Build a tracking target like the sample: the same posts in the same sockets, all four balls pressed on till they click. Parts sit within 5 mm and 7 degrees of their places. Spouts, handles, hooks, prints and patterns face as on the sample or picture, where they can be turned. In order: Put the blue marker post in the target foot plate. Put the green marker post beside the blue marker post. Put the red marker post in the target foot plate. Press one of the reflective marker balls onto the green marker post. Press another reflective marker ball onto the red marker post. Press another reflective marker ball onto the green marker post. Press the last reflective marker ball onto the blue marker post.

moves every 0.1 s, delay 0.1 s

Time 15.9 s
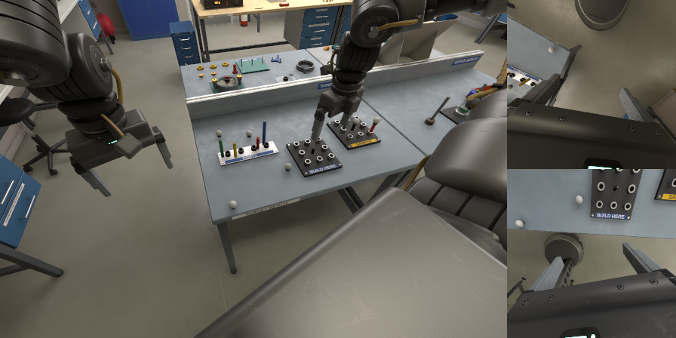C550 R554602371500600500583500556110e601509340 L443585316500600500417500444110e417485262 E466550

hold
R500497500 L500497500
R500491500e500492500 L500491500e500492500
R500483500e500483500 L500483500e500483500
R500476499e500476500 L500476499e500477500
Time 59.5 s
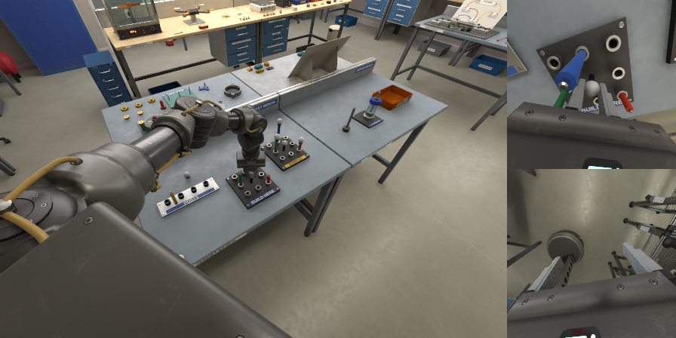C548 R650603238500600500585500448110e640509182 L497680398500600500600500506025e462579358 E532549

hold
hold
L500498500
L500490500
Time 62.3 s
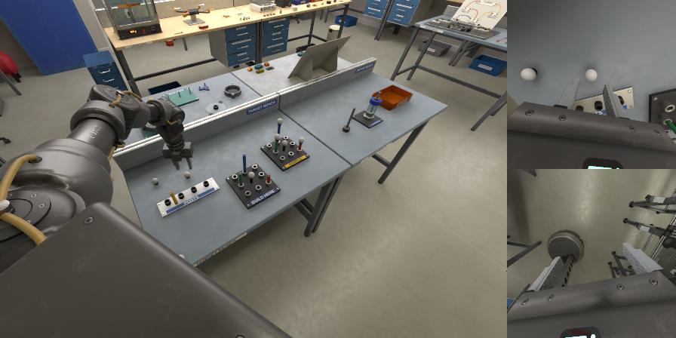C548 R650603238500600500585500448110e640509182 L423678408500600500600500506045e417572357 E532549

L499502500
hold
hold
L501508500
L501516500
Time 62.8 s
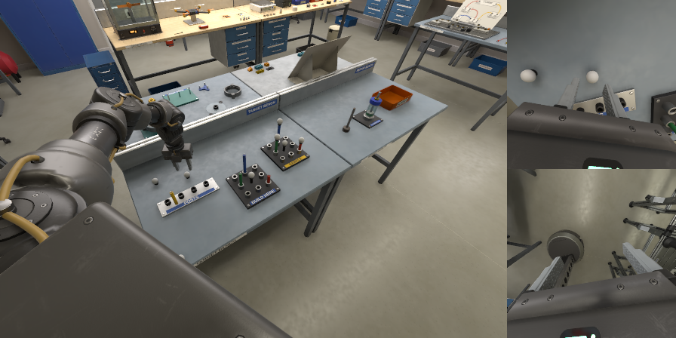C548 R650603238500600500585500448110e640509182 L423679408500600500600500506045e418573357 E532549

L501524500
L501526501
L501522500
L500515500
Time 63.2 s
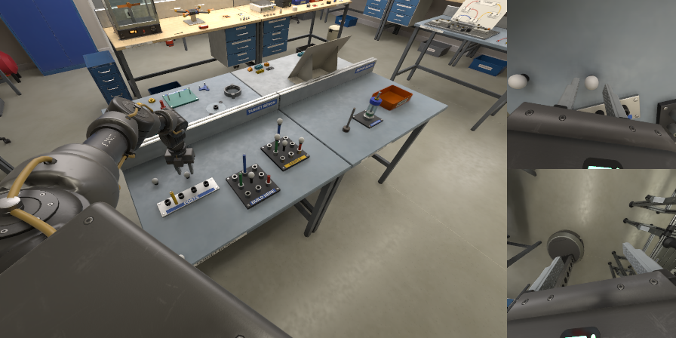C548 R650603238500600500585500448110e640509182 L423687408500600500600500506045e424581356 E532549

L499507500
hold
L500500500
L500500500500500500460
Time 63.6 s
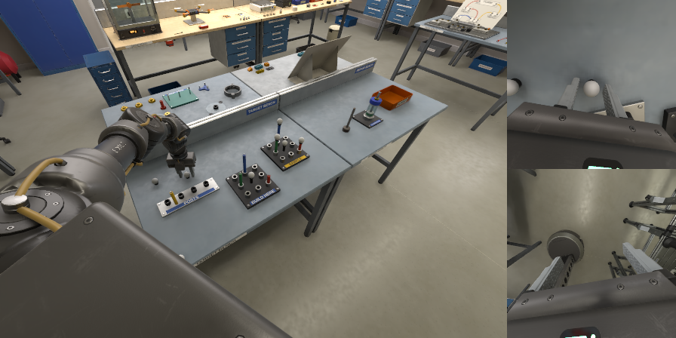C548 R650603238500600500585500448110e640509182 L423691408500600500600500506045e427585355 E532549

L500500500500500500460
L500500500500500500460
L500499500500500500460
L500499500500500500473
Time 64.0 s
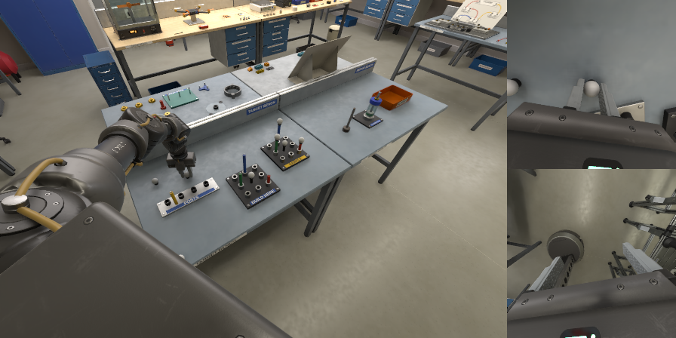C548 R650603238500600500585500448110e640509182 L423691408500600500600500506026e427585355 E532549

hold
hold
hold
L502491499
L506481499
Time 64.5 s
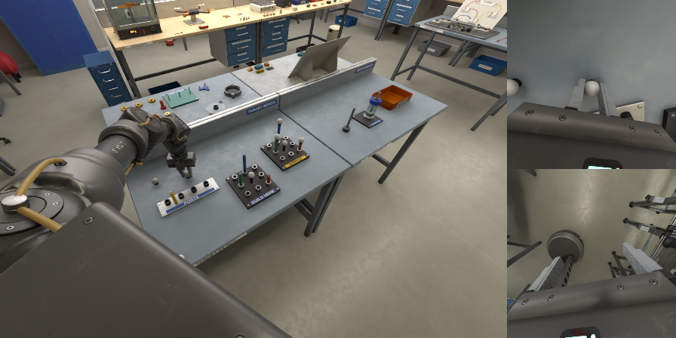C548 R650603238500600500585500448110e640509182 L423691408500600500600500506025e427585355 E532549

L518472497
L532470494
L544471493
L549476493
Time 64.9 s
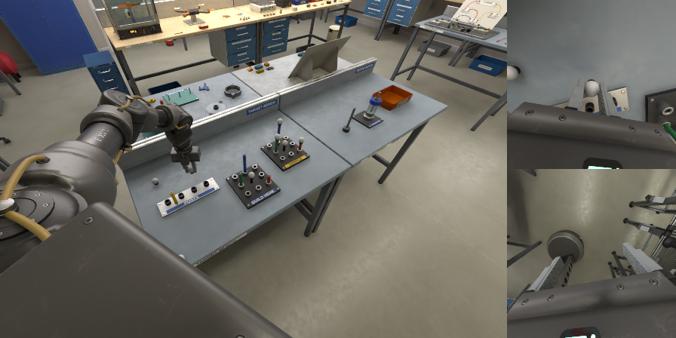C548 R650603238500600500585500448110e641509182 L432680407500600501600500506025e421575357 E532549

L552481492
L554483492
L554485492
L554486492
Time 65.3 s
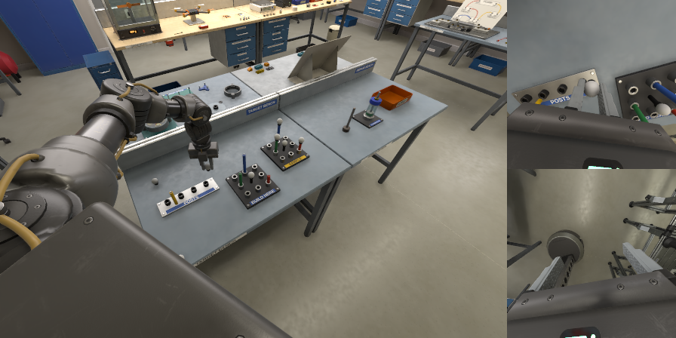C548 R650603238500600500585500448110e640509182 L453672404500600500600500506025e425569359 E532549

L554487491
L555487491
L554487492
L554487492e540492504
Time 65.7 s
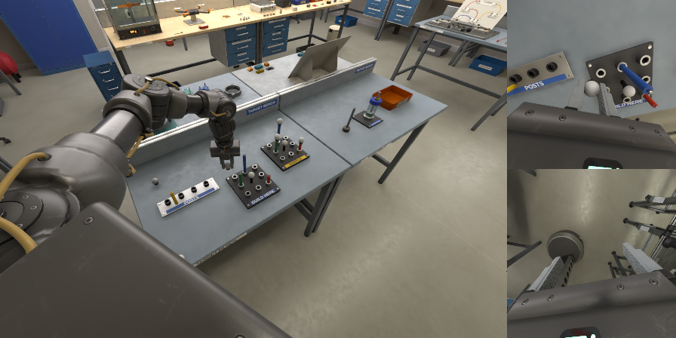C548 R650603238500600500585500448110e640509182 L475667400500600500600500506025e436568362 E532549

L554487492e542493502
L555488492
L553490491
L552492492
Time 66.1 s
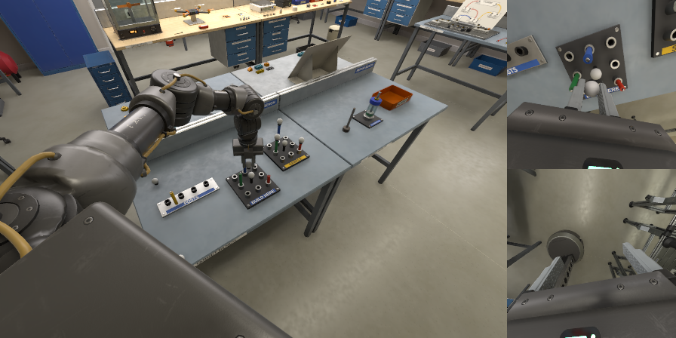C548 R650603238500600500585500448110e640509182 L497662397500600500600500506025e453566362 E532549

L544496494
L533501495
L520505497
L511507498
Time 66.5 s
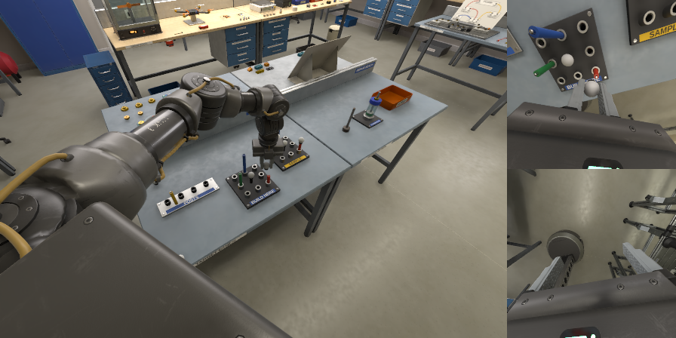C548 R650603238500600500585500448110e640509182 L513661395500600500600500506025e469566360 E532549

hold
hold
hold
hold
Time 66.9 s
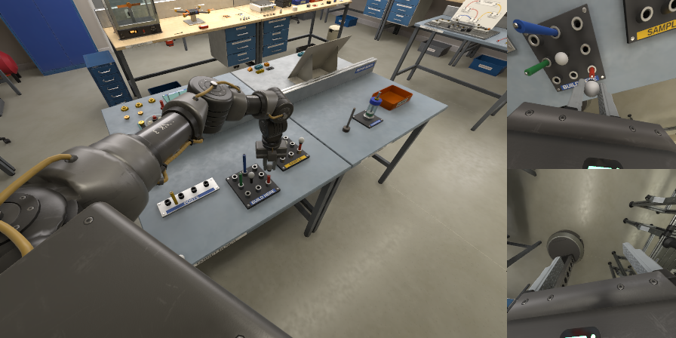C548 R650603238500600500585500448110e640509182 L515663394500600500600500506025e473568358 E532549

L500500500
hold
hold
hold
L500509501
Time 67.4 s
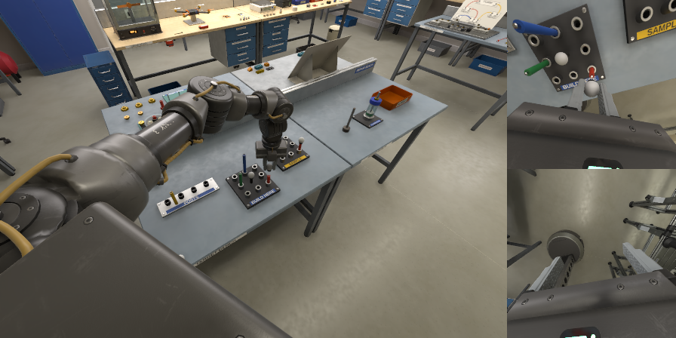C548 R650603238500600500585500448110e640509182 L515663394500600500600500506025e473568359 E532549

L500518501
L500521501
L501517501
L500514500
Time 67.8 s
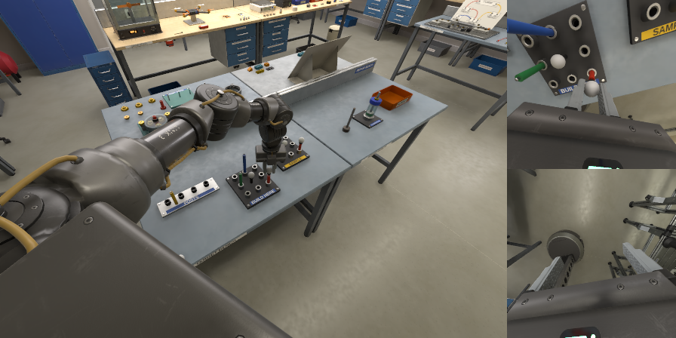C548 R650603238500600500585500448110e640509182 L515669395500600500600500506025e475572357 E532549

L500511500
hold
L499503500
hold
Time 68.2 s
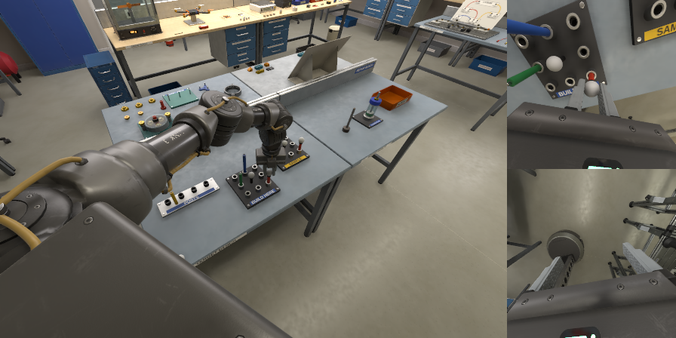C548 R650603238500600500585500448110e640509182 L516672395500600500600500506025e478575356 E532549

hold
L499501499
L499499499
hold
hold
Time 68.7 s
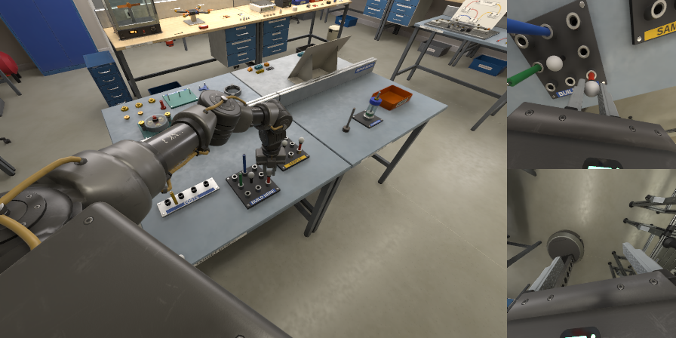C548 R650603238500600500585500448110e640509182 L515672395500600500600500506025e477574356 E532549

hold
hold
hold
L499499500
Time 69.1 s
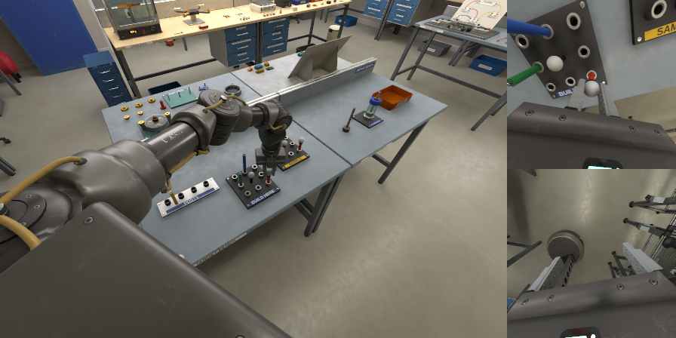C548 R650603238500600500585500448110e640509182 L515672395500600500600500506025e477574356 E532549

hold
L499499499
hold
hold
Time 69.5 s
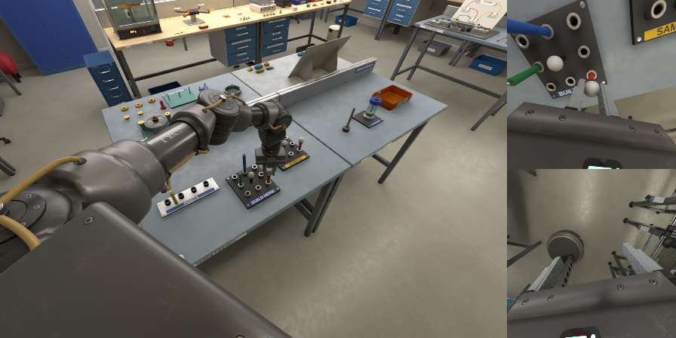C548 R650603238500600500585500448110e640509182 L515672395501600500600499506025e476574356 E532549

hold
L499500500500500501510
hold
hold
hold
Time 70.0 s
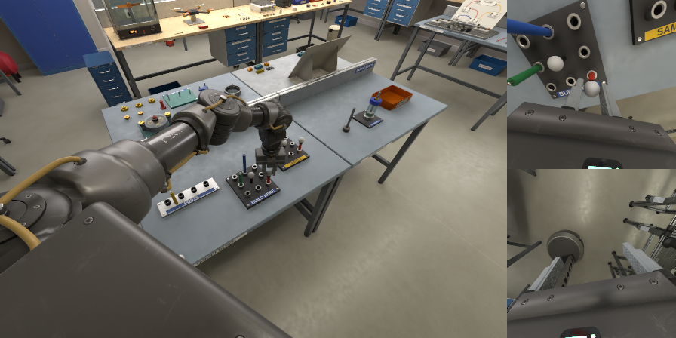C548 R650603238500600500585500448110e640509182 L515672395500600500600500506035e477574356 E532549

L500494500
L500485500
L497478497
L491476490
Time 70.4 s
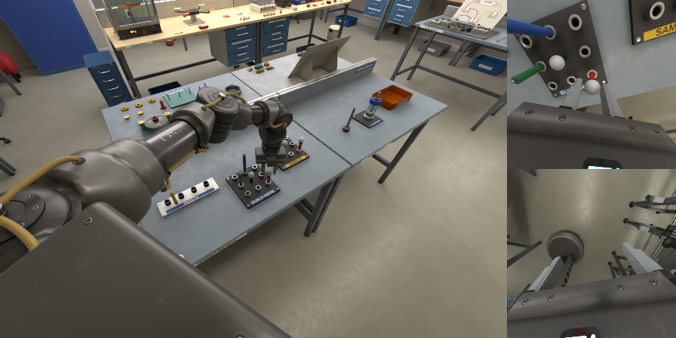C548 R650603238500600500585500448110e640509182 L515669395500600500600500506035e476572357 E532549

L481481481499500500509
L470489470
L463497463e442495508
L459502459e443499504
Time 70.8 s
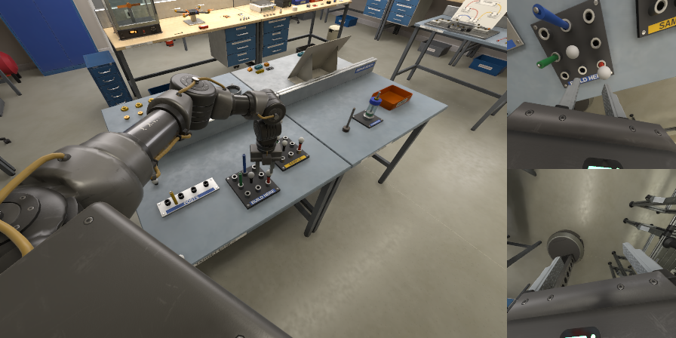C548 R650603238500600500585500448110e640509182 L508662388500600500600500506044e460567361 E532549

L459505459e450500501
L460507459
L461507459
L461507459
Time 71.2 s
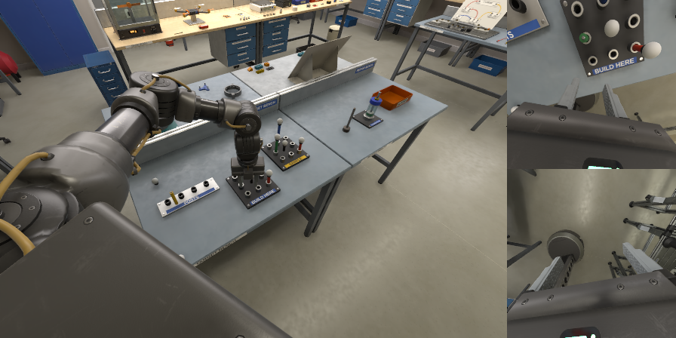C548 R650603238500600500585500448110e640509182 L492663371500600500600500506044e440566362 E532549

L460508458500500500500
L460508459
L460507459
L461507460
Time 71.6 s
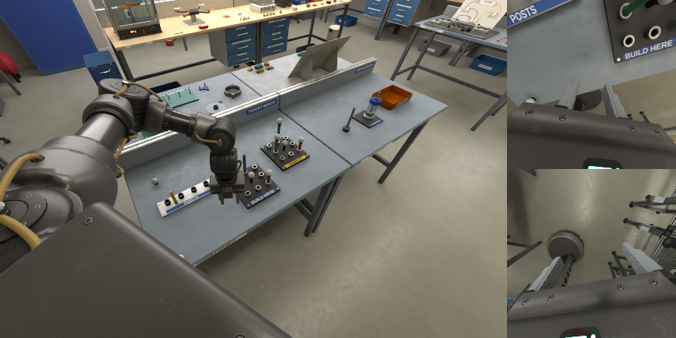C548 R650603238500600500585500448110e640509182 L476666355500600501600500506044e423569359 E532549

L461507460e466503487
L460508459e466504485
L461507460e466504484
L460508459e465506481
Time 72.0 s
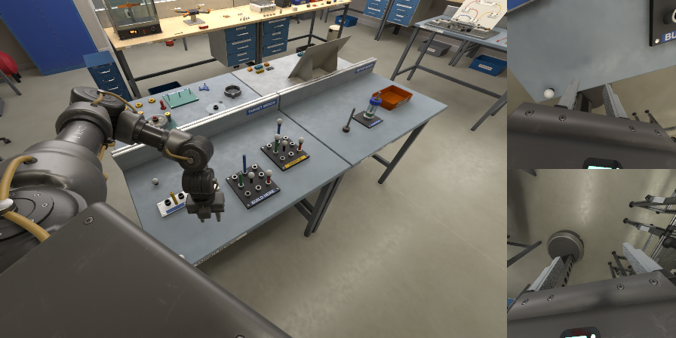C548 R650603238500600500585500448110e640509182 L460669339500600501600500506044e409571353 E532549

L461509460e465506479
L462511462e466505477
L467513466e470503480
L474513473
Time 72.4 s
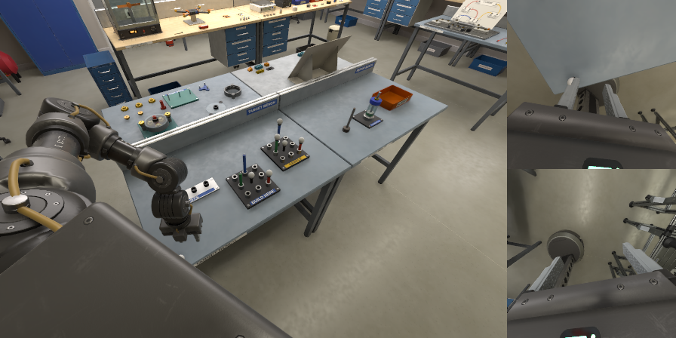C548 R650603238500600500585500448110e640509182 L445673323500600500600500506044e395574345 E532549

L482513482
L490511491
L496508496
hold
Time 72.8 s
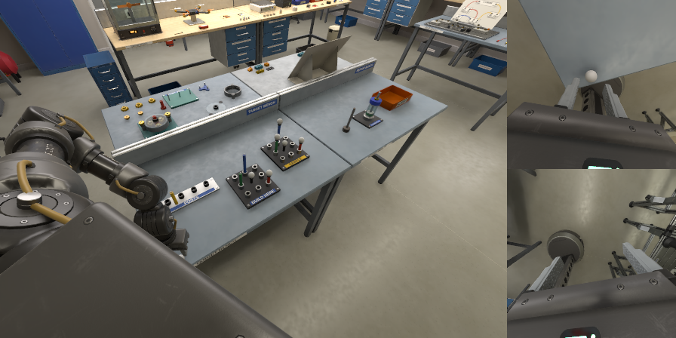C548 R650603238500600500585500448110e640509182 L437678314500600500600500506044e388575340 E532549

hold
hold
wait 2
L501500500
hold
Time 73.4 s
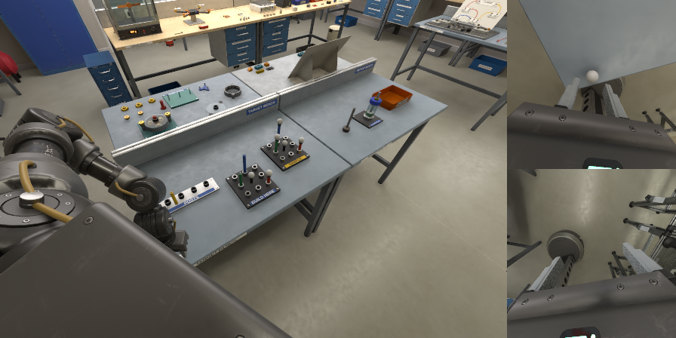C548 R650603238500600500585500448110e640509182 L436679314500600500600500506044e388575339 E532549

hold
hold
L500508500
L501516501
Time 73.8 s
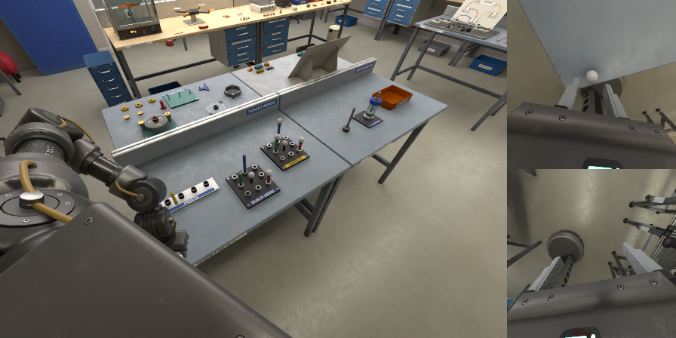C548 R650603238500600500585500448110e640509182 L437679314500600500600500506044e388576339 E532549

L500524501
L500526501
L500523500
L500515499
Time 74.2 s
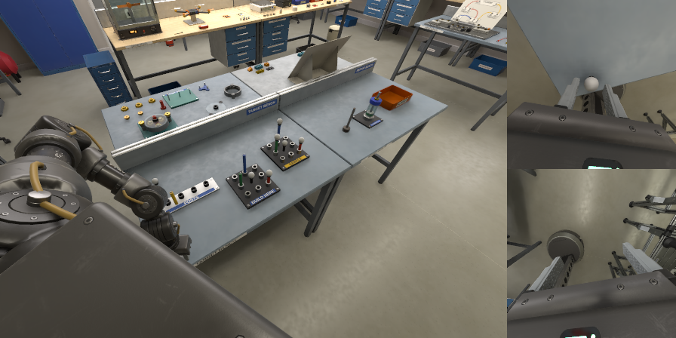C548 R650603238500600500585500448110e640509182 L437688314500600500600500506044e390580339 E532549

L500507499
hold
hold
L500500501500500500460
L500500501500500500460
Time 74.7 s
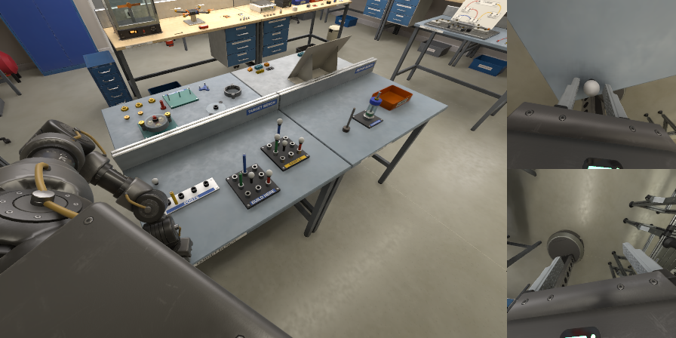C548 R650603238500600500585500448110e640509182 L437691314500600500600500506044e391583339 E532549

L500500500500500500460
L500500500500500500470
hold
hold
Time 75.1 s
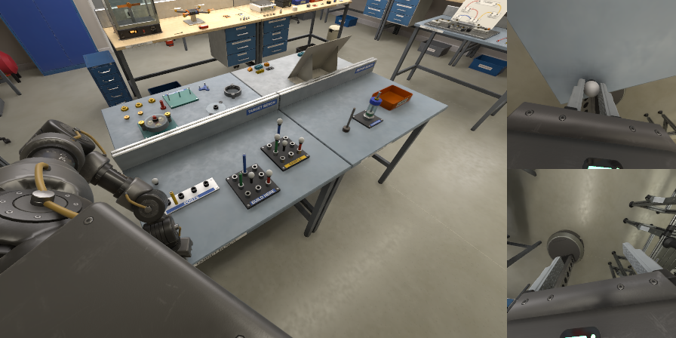C548 R650603238500600500585500448110e640509182 L437691314500600500600500506025e391583339 E532549

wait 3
L502491502
L505483507
L512476518
L519474530
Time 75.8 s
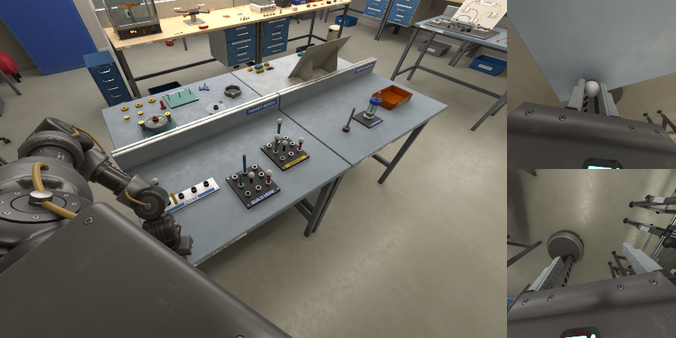C548 R650603238500600500585500448110e640509182 L438688315500600500600500506025e391581339 E532549

L524473539
L526475542e521484520
L528477544e523484520
L528479544e523486518
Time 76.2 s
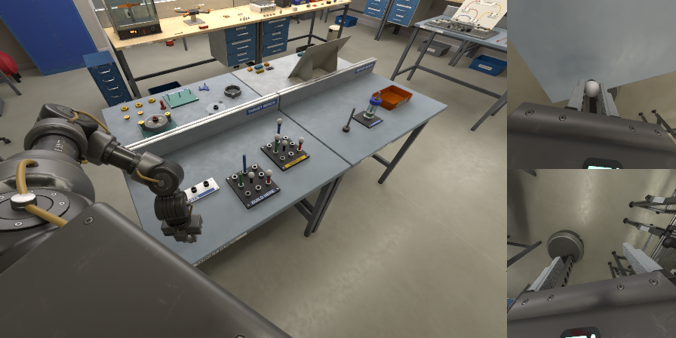C548 R650603238500600500585500448110e640509182 L446677329500600500600500506025e396575346 E532549

L529480544e522488516
L527481543e522488515
L527480543e523488514
L528480544e525487514
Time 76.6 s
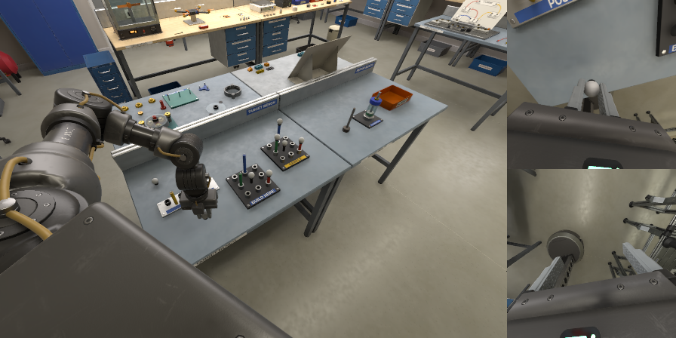C548 R650603238500600500585500448110e640509182 L458669347500600500600500506025e405570352 E532549

L528480543
L528480543
L528480544
L528481544
